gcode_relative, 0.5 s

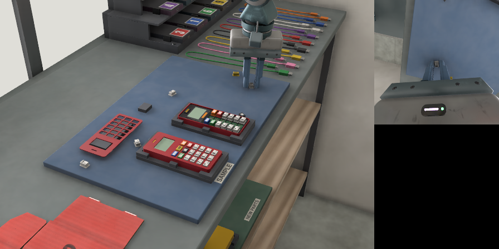R 522 -115 26, 1 0 -100, 95 31 1, 14. Camera 302 816 556, 31 -76 -57, -92 -38 0

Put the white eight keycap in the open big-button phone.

G91 G1 X0.4 Y0.2 Z8.2 A-0.2 B0.5 C0.5 S4.4
